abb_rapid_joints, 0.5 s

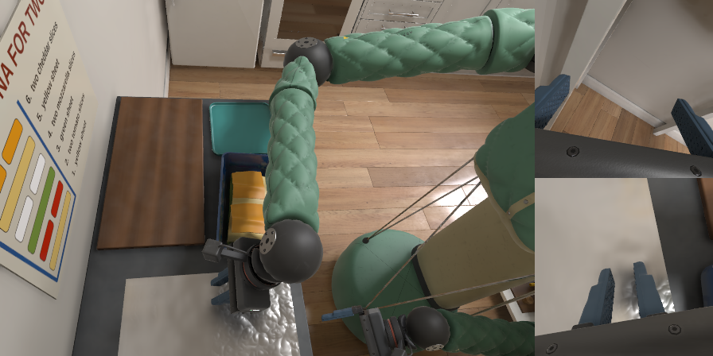R joints 72 13 -78 94 -134 92 76, 822 147 936, 46 0 -89, -2 -100 0, 22. L joints -24 8 -5 132 -6 -44 -145, 559 243 735, 90 0 -44, 17 -93 34, 110. Torso joints 672. Camera 847 303 1559, -19 -52 -83, -98 13 15
T_ROB_R: MoveAbsJ [72.1,13.2,-78.4,94.2,-134.2,92.0,76.5], vmax, fine, tool0;
T_ROB_R: g_MoveTo 22.5;
T_ROB_L: MoveAbsJ [-24.0,8.4,-4.6,132.1,-6.1,-44.3,-145.1], vmax, fine, tool0;
T_ROB_L: g_MoveTo 110.0;
Set_torso [671.8];

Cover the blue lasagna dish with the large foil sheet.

T_ROB_R: MoveAbsJ [71.6,13.2,-78.7,93.2,-134.6,90.8,75.5], vmax, fine, tool0;
